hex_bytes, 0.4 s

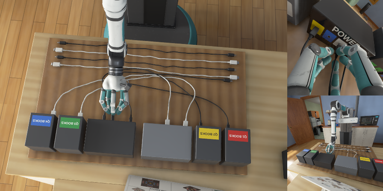R -117 1354 382, -6 50 -87, -94 26 22, 22, tips 0 -19 145, 17 -6 145, 11 15 145, -11 16 145, -17 -5 145. Base. Camera 1412, 0 95 31, 100 0 0

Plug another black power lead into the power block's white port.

83380884A800800800DE58007FB80281A7F780E80E81680E7F080C8147E87FC80D800800800
